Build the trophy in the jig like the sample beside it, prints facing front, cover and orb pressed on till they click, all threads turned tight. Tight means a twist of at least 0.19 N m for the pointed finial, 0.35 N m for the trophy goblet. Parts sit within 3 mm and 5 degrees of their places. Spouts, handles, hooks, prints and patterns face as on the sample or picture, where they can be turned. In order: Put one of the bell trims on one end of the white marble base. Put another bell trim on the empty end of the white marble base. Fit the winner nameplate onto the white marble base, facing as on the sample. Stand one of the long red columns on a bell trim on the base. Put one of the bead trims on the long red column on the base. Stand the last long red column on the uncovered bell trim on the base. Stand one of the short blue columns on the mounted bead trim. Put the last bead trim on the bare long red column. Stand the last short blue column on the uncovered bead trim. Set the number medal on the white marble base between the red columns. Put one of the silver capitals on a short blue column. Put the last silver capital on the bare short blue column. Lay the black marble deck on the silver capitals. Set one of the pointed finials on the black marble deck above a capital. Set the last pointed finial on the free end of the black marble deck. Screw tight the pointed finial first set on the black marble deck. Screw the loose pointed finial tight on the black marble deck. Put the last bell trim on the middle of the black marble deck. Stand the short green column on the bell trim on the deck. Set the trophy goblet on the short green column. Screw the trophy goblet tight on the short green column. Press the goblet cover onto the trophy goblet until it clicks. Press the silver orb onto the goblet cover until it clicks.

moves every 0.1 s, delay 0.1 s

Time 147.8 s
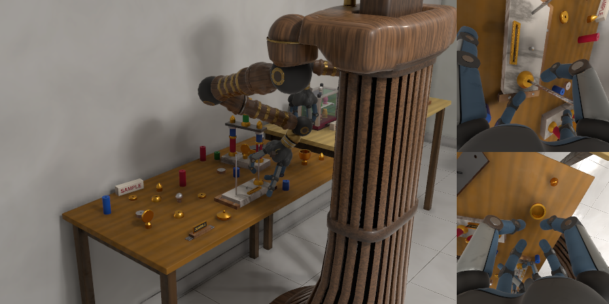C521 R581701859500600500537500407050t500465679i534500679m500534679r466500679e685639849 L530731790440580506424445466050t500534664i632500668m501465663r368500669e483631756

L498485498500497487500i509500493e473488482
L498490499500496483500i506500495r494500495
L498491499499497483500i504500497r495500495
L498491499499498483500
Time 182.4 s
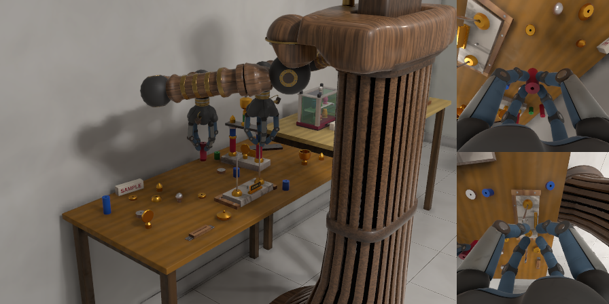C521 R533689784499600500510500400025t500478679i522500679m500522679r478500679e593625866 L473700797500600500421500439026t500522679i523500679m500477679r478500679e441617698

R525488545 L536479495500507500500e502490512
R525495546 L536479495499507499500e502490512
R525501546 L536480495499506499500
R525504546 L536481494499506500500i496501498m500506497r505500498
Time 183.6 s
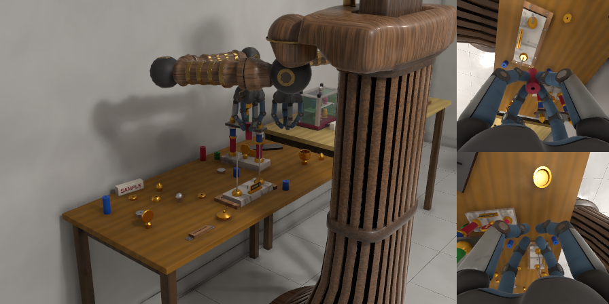C521 R564695845500600500510500400025t500478679i522500679m500522679r478500679e664615867 L521678792499600500407499462025t500522679i523500678m500477679r478500679e447605717

R518510532 L522498496499503499500
R514508524 L517502496499502500500t500496498m500505498
R509505516 L510504497
R505502509 L504504497500501499500
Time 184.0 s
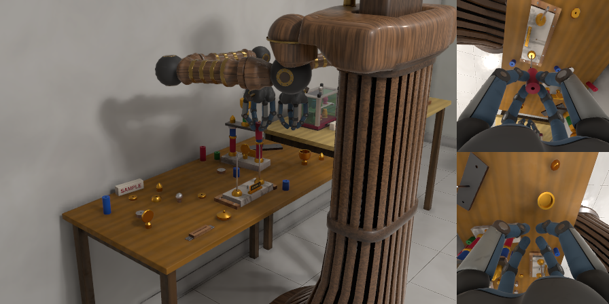C521 R571700859500600500510500400025t500478679i522500679m500522679r478500679e674615863 L530678791499600499406499466025t500522679i523500678m500477679r478500679e450606724

R502500503
hold
hold
hold
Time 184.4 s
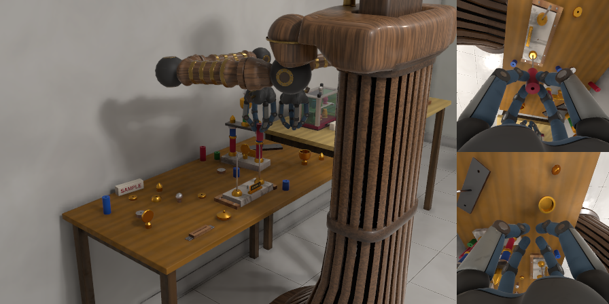C521 R572700861500600500510500400025t500478679i522500679m500522679r478500679e675615862 L530679790500600499406500467025t500522679i523500678m500477679r478500679e450607724

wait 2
L500500498
R499498498 L499500498
hold
R500499498
hold
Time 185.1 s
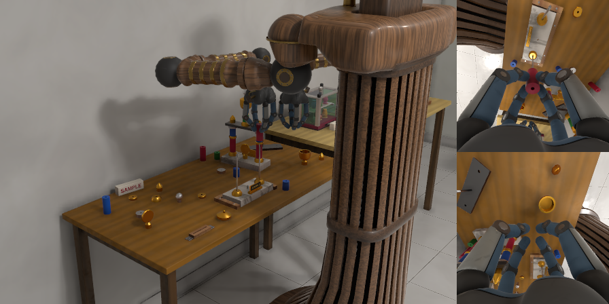C521 R572700861500600500510500400025t500478679i522500679m500522679r478500679e675615862 L530679790500600499406500467025t500522679i523500678m500477679r478500679e450607724

hold
L501502498501500501500
L501505498
L501507498501500500500
L501508498501500500500
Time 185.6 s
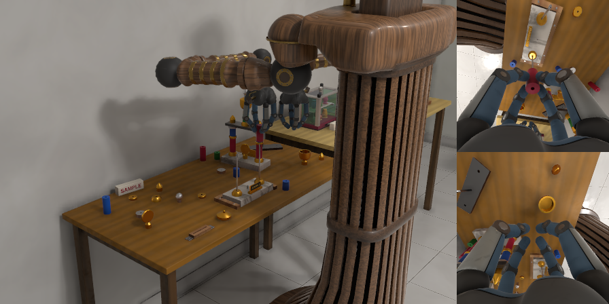C521 R572700861500600500510500400025t500478679i522500679m500522679r478500679e675615862 L530680790499600500406500467025t500522679i523500678m500477679r478500679e450607724

L500507498
L500506499
L500504499
L500503498
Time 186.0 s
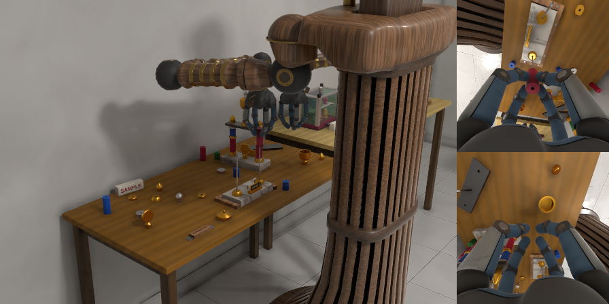C521 R572700861500600500510500400025t500478679i522500679m500522679r478500679e675615862 L530684790499600501406500467025t500522679i523500678m500477679r478500679e450610724

hold
L500500498
hold
hold
L500503499
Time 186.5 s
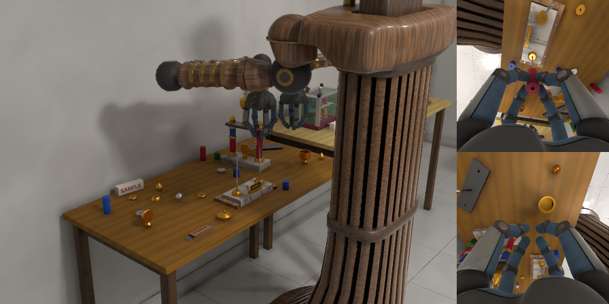C521 R572700861500600500510500400025t500478679i522500679m500522679r478500679e675615862 L530685790499600501406500467025t500522679i523500678m500477679r478500679e450610724

L500507499
L500512499e501503501
L501516499
L501522498
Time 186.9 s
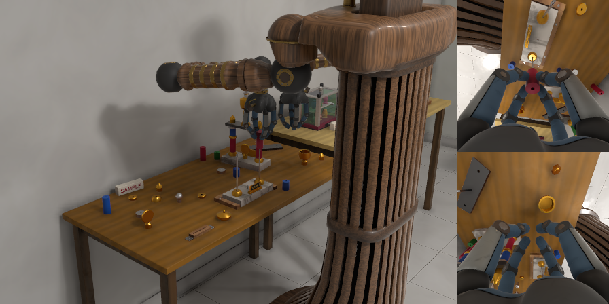C521 R572700861500600500510500400025t500478679i522500679m500522679r478500679e675615862 L530688790499600501406500467025t500522679i523500678m500477679r478500679e450611724

L500526498
L500528498
L500529499
L500531499e504516500
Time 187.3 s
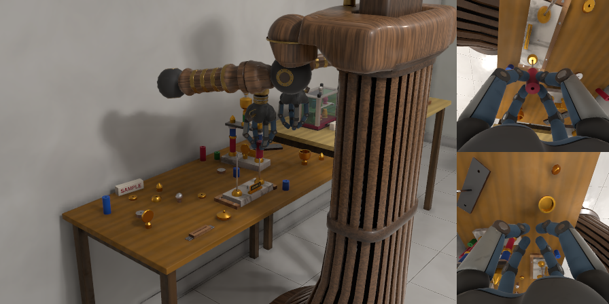C521 R572700861500600500510500400025t500478679i522500679m500522679r478500679e675615862 L530699790500600501406500467025t500522679i523500678m500477679r478500679e451618723

L500531498e504514500
L500528498
L500526499
L500523498
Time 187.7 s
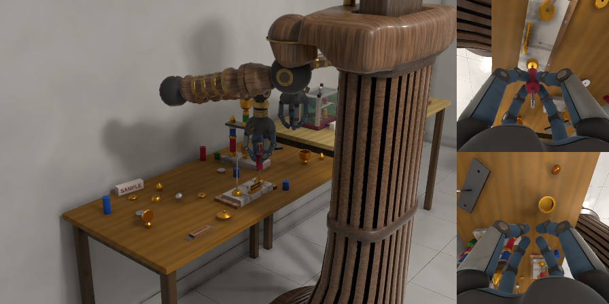C521 R572700861500600500510500400025t500478679i522500679m500522679r478500679e675615862 L530713790499600501406500467025t500522679i523500678m500477679r478500679e453625723

L500519499
L501513499
L500508499
Li497499499m500505498
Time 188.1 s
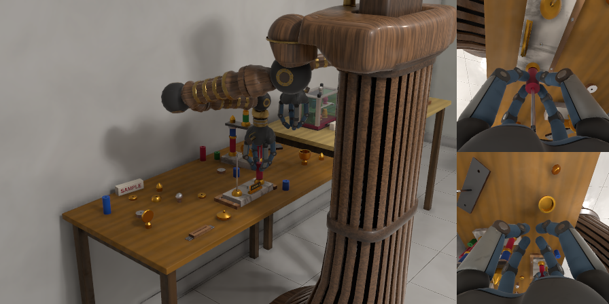C521 R572700861500600500510500400025t500478679i522500679m500522679r478500679e675615862 L531722790500600501406500467025t500522679i523500678m500477679r478500679e454630722

hold
hold
hold
hold
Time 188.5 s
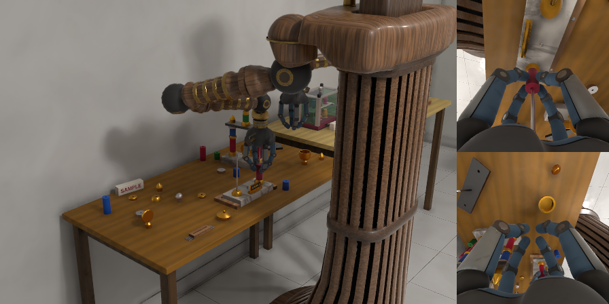C521 R572700861500600500510500400025t500478679i522500679m500522679r478500679e675615862 L530723790500600501406500467025t500522679i524500679m500477679r478500679e454630722

hold
hold
hold
hold
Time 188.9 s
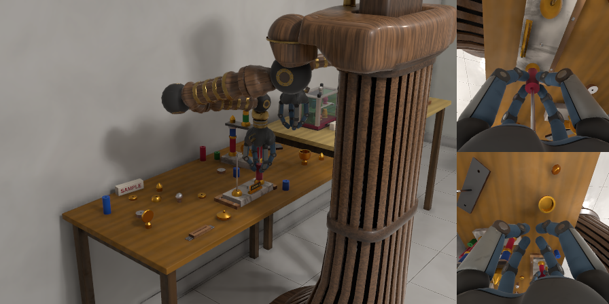C521 R572700861500600500510500400025t500478679i522500679m500522679r478500679e675615862 L530723790499600501406500467025t500522679i524500679m500477679r478500679e454630722

Li496500498
hold
Lt500497498i497500498m500504498r504500498
L500500499t500499500i499500500m500501500r501500500
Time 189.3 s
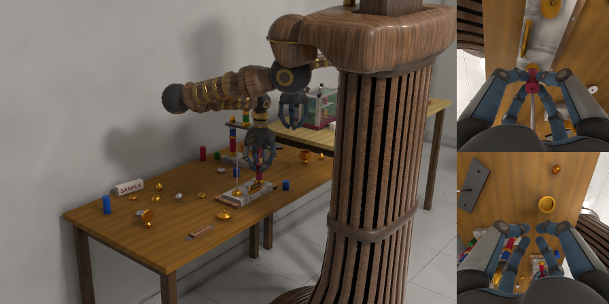C521 R572700861500600500510500400025t500478679i522500679m500522679r478500679e675615862 L530723790499600501406500467025t500522679i523500679m500477679r478500679e454630722

L500501499t500501500i501500500m500499500r499500500
L501500498t500502500i502500500m500499500r498500500
L501497498t500502500i502500500m500498500r498500500
L500492499t500503500i503500500m500497500r497500500
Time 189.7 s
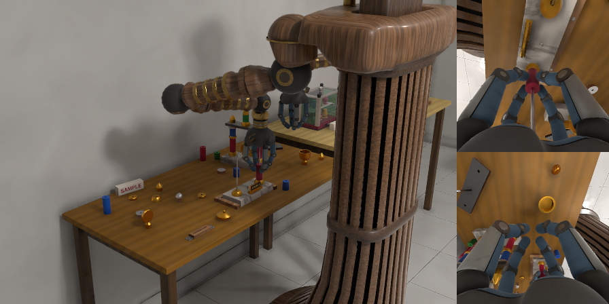C521 R572700861500600500510500400025t500478679i522500679m500522679r478500679e675615862 L530723790499600501406500467028t500523679i525500679m500476680r477500679e454631722

L500485499t500505500i505500500m500495500r495500500
L500473499i503500500m500496500e496483503
L500461499
L500455499
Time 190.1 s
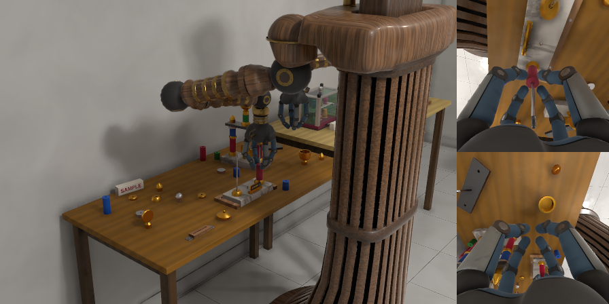C521 R572700861500600500510500400025t500478679i522500679m500522679r478500679e675615862 L530716790499600501406500467037t500528679i529500679m500472679r472500679e453627723

L500454498m500500499
L500459498e497478503
L500467499t500502499i502500500m500498499r498500499e498481503
L495476502t500504499i504500500m500496500r496500499e498486501
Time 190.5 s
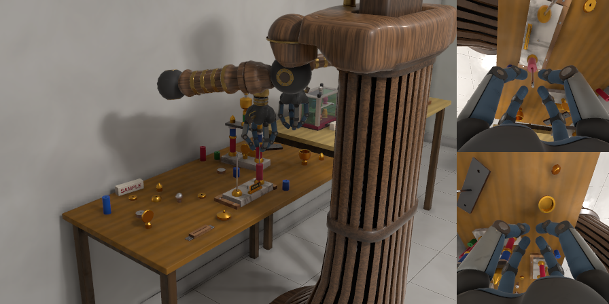C521 R572700861500600500510500400025t500478679i522500679m500522679r478500679e675615862 L530697790499600501406500467038t500529679i529500679m500471679r471500679e451617723

L489484504t500504500r496500500e497491497
L476494508e494496490
L465503511e492499485
L457511508e490503479
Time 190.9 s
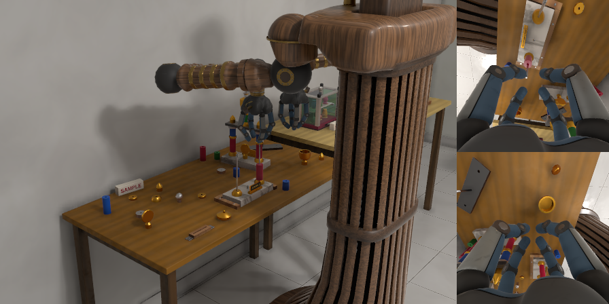C521 R572700861500600500510500400025t500478679i522500679m500522679r478500679e675615862 L525690792499600501406500467045t500533679i532500679m500468679r468500679e449612721

L454516504e490503477
L453520499
L455523494
L457525489
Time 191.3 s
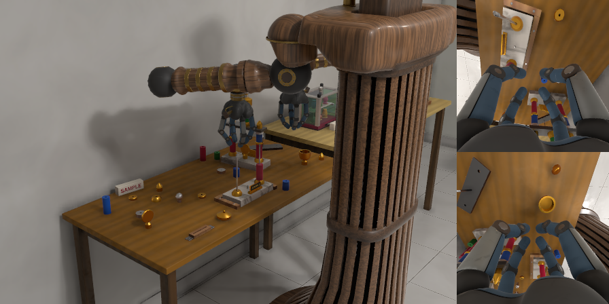C521 R572700861500600500510500400025t500478679i522500679m500522679r478500679e675615862 L505697795500600500406500467046t500533679i533500679m500467679r467500679e445613710

L459526485
L462527480e494509472
L465529476500500500500e494508470
L468530474
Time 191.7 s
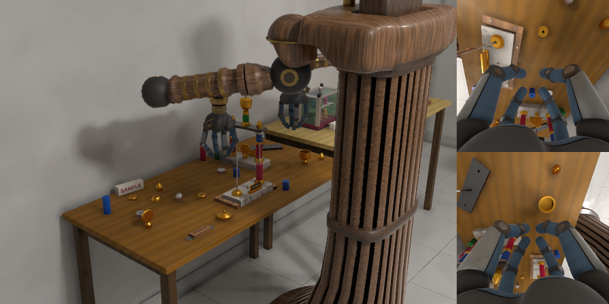C521 R572700861500600500510500400025t500478679i522500679m500522679r478500679e675615862 L487709789500600500406500467046t500533679i533500679m500467679r467500679e441618696

L471532473
L476533473
L482532475
L488529481e502511487
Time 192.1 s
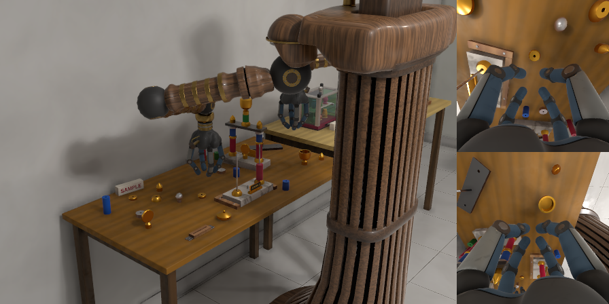C521 R572700861500600500510500400025t500478679i522500679m500522679r478500679e675615862 L474724777500600500406501467046t500533679i533500679m500467679r467500679e440624682

L493525488
L497517494
L500510497
L500504498
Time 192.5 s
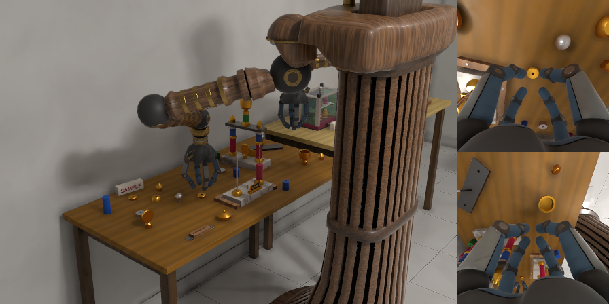C521 R572700861500600500510500400025t500478679i522500679m500522679r478500679e675615862 L470735771500600500406500467046t500533679i533500679m500467679r467500679e441628677

hold
hold
hold
L500501499
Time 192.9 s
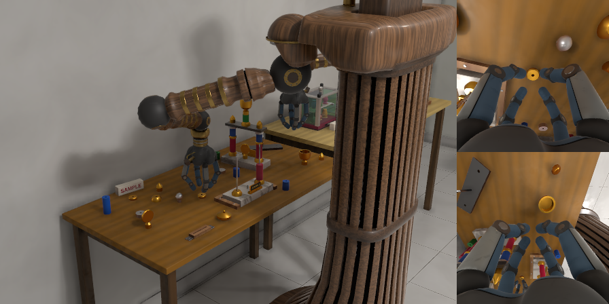C521 R572700861500600500510500400025t500478679i522500679m500522679r478500679e675615862 L470736771500600500406500467046t500533679i533500679m500467679r467500679e441629677

L500504499
L500507499
L500509499
L500511499
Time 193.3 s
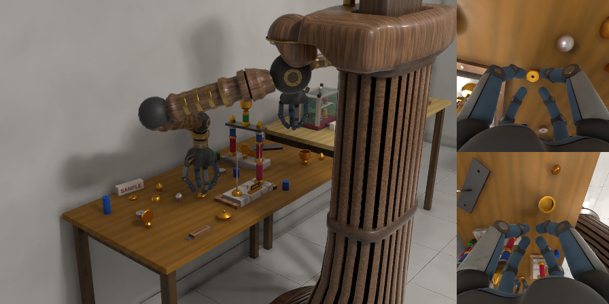C521 R572700861500600500510500400025t500478679i522500679m500522679r478500679e675615862 L470738771500600500406500467046t500533679i533500679m500467679r467500679e442630678

L501512499
L501511499
L500509499
L500507499
